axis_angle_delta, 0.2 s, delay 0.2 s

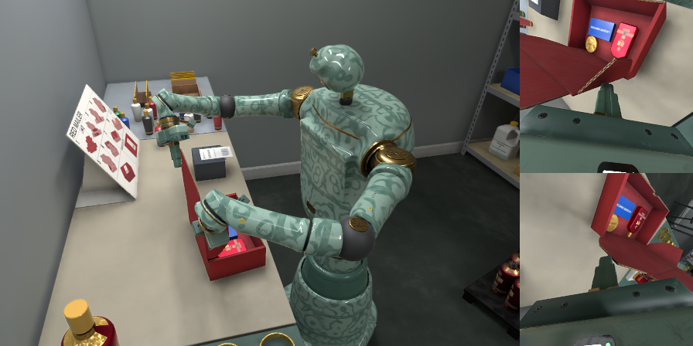R 558 -203 200, 3 58 -82, -56 69 46, 0. L 562 154 198, -2 -59 -81, -6 81 -59, 0. Base. Camera 731 879 875, -33 -76 -56, -92 39 1

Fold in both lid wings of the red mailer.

right position: -4.0 2.1 0.0; rotation: 0.07 0.60 -0.80 5.4
left position: 0.0 -0.3 0.0; gripper: 0.0
